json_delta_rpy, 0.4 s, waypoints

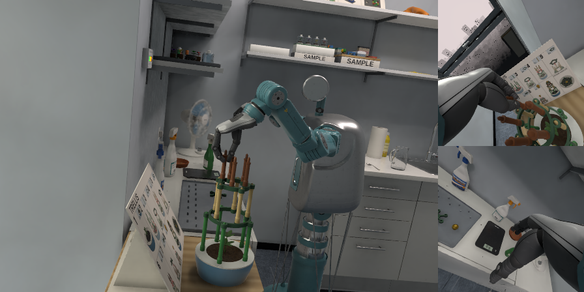R 411 -290 347, 0 0 -100, 100 0 0, 96, tips 15 -12 123, 21 106 124, 4 106 125. L 459 694 367, 1 -2 -100, -95 -31 0, 4, tips 15 -37 125, 21 -55 125, 4 -56 124. Base. Camera 420 1710 607, 6 -98 -20, -99 -8 12

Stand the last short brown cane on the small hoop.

{"right": {"position": {"x": -0.2, "y": -0.1, "z": 0.0}}, "left": {"position": {"x": -0.3, "y": 0.1, "z": -8.3}, "rotation": {"roll": 0.0, "pitch": -0.1, "yaw": 0.0}, "grip": 0.00, "thumb": {"thumb_x": -1.0, "thumb_y": -8.2, "thumb_z": -2.3}, "index": {"index_x": -0.3, "index_y": 4.1, "index_z": -1.4}, "middle": {"middle_x": -0.3, "middle_y": 5.1, "middle_z": -2.4}}, "base": {"forward": 0.0, "left": -0.1, "turn_left": 0.0}}
